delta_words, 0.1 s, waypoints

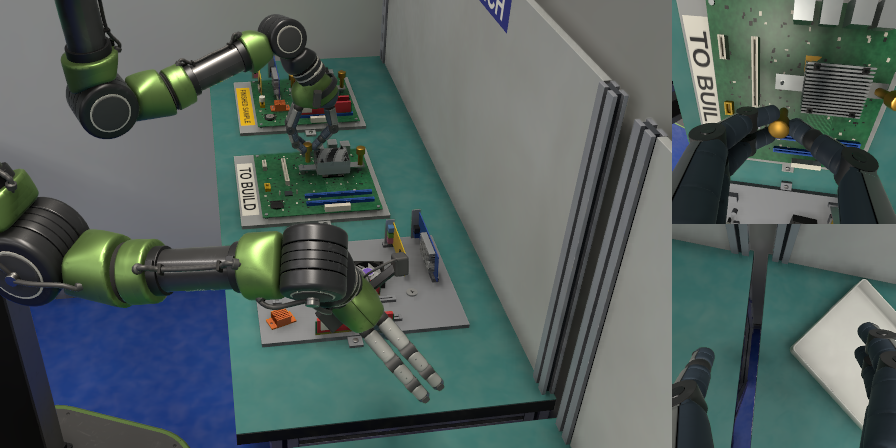R 104 753 764, 61 79 -4, 28 -26 -93, 126, tips 0 -75 146, 12 74 147, -12 74 147. L -35 827 1430, -8 100 -1, 99 8 14, 7, tips 0 11 145, 12 -12 146, -12 -14 147. Base. Camera 920, 1 58 81, 100 -2 0

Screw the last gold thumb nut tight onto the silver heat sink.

R right 1 tipaway 0 L left 10 down 12 away 26 tipaway 1 ccw 13 close 7t500487495i500510496m500514495 B500500500
